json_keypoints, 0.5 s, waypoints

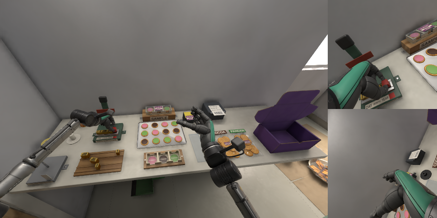R 455 -142 274, 71 68 17, 70 -71 -9, 96, tips 15 -12 123, 21 106 124, 4 106 125, -13 107 122, -28 104 102. L 614 221 70, 2 -21 -98, -100 -3 -1, 5, tips 15 -32 124, 16 -60 125, 7 -45 63, -10 -43 56, -22 -42 51. Base. Camera 109 -10 594, 77 -9 -63, -11 -99 1
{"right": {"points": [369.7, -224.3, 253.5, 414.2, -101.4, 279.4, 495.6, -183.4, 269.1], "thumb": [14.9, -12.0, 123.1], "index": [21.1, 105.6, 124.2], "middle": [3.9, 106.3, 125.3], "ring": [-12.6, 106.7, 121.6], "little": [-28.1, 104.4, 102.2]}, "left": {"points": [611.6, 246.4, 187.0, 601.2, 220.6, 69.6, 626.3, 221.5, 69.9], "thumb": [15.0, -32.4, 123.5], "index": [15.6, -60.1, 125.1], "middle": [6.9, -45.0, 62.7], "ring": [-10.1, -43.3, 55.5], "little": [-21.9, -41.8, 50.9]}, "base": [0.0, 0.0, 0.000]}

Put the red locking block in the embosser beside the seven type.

{"right": {"points": [369.5, -224.2, 253.3, 414.0, -101.3, 279.3, 495.4, -183.3, 269.0]}, "left": {"points": [610.9, 246.6, 168.6, 603.1, 220.8, 51.2, 623.1, 221.5, 51.5], "thumb": [16.1, -45.9, 119.3], "index": [17.4, -46.3, 119.8], "middle": [6.9, -44.4, 62.9], "ring": [-10.4, -42.8, 55.6], "little": [-21.3, -41.0, 51.1]}}
